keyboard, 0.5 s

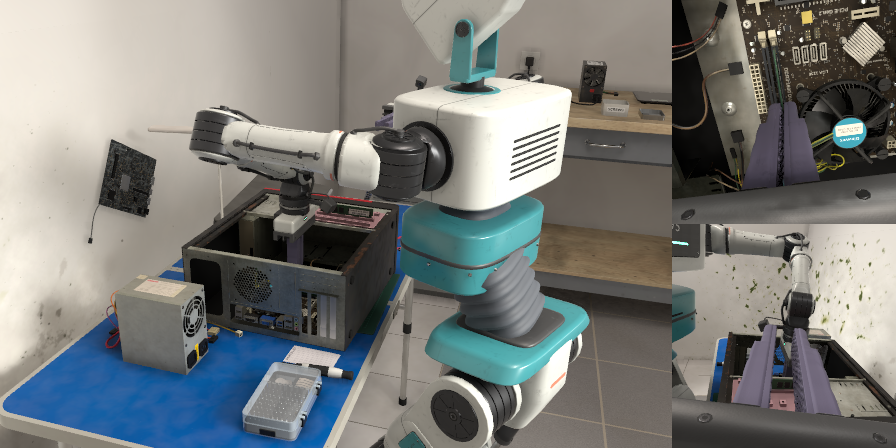R 124 385 1602, -50 0 -87, -87 0 50, 16. L -84 677 1334, -1 100 0, -33 -1 -94, 2. Base. Camera 739, 0 38 93, 100 -1 0

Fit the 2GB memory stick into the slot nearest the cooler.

L> a1 f2 x2
